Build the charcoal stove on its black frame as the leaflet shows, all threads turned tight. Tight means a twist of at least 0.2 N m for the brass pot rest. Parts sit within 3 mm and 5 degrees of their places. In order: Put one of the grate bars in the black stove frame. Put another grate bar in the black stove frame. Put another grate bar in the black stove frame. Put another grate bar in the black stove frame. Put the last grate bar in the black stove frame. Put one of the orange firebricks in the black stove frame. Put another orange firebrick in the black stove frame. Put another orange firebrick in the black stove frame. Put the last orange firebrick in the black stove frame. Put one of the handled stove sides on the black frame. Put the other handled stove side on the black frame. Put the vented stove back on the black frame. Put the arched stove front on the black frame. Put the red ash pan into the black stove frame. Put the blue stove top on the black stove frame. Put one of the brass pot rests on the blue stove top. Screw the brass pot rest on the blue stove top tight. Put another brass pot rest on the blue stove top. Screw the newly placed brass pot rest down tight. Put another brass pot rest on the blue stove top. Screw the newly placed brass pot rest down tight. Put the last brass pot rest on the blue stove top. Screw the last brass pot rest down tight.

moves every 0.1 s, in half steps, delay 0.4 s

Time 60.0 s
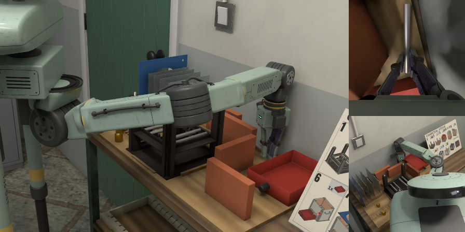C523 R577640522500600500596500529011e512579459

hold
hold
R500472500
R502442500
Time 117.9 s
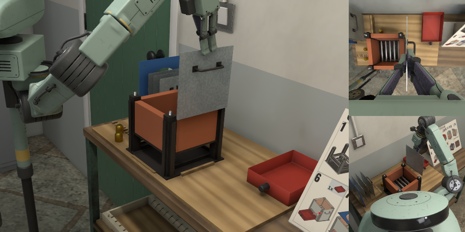C523 R523554496523596518560500420001e452559454

R496510504
R500512500
R502512498502502502500
R502508498
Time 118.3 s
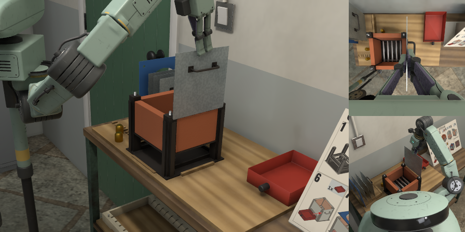C523 R520556500523596518560500420001e451559453

hold
hold
hold
R500524498
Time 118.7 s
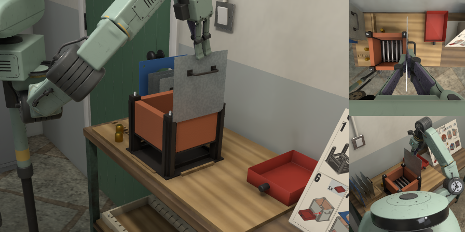C523 R520559500523596518560500420001e451561451

R500554498
R500582498e472532466
R500594500e466532464
R498602500
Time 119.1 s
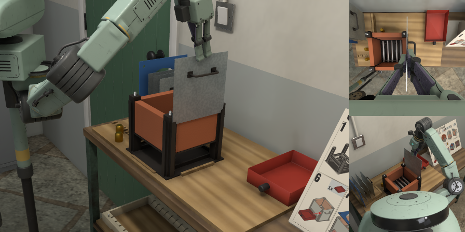C523 R520559500523596518560501420001e451561451

R498596500
R498582500
R498560500
R498544500
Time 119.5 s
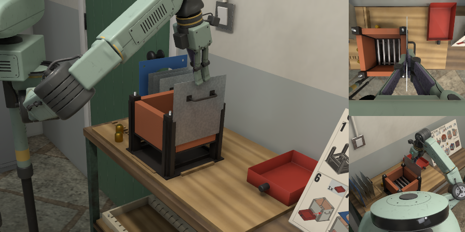C523 R520578500523596518559500420001e447569445

R498530500
R498514500
hold
hold
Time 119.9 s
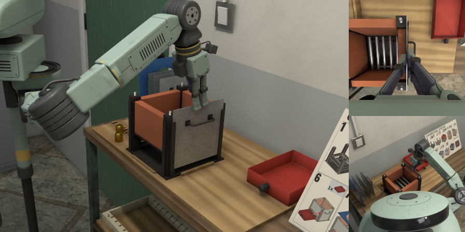C523 R520594500523596518559501420001e444578439

hold
R500498500500500500510
R500496500500500500506
hold
hold
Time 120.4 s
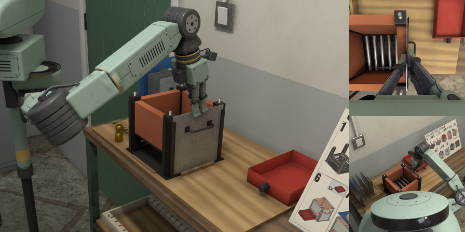C523 R520597500523596518560501420001e444581438

hold
hold
hold
R500474500
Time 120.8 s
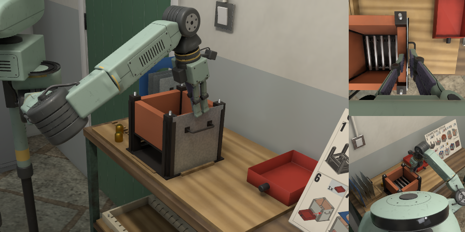C523 R520597500523596518560501420012e444580438

R498450502500500500504
R497444514
R494454530498500502500
R490476559496500506500
R486492585495500508500
R481504602493500509500
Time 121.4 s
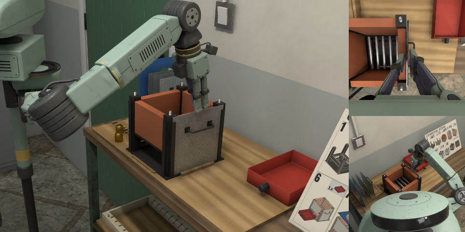C523 R520592500523596518560501420012e444578440

R479504610493500509500
R477498612495500510500
R479494608495500510500
R479496608495500510500e553466575
